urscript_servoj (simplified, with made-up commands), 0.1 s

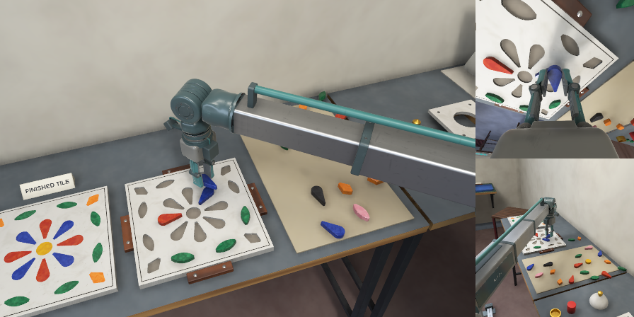R joints -41 93 197 221 0 -93 17, 715 570 65, 0 0 -100, 41 -91 0, 26. Torso joints 557. Base. Camera 69 776 780, 65 -30 -70, -46 -89 -4
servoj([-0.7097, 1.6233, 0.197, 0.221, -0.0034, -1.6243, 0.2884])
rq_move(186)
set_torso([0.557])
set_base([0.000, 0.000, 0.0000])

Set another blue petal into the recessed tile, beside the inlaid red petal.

servoj([-0.7630, 1.6148, 0.220, 0.243, 0.0002, -1.6171, 0.2066])
rq_move(211)
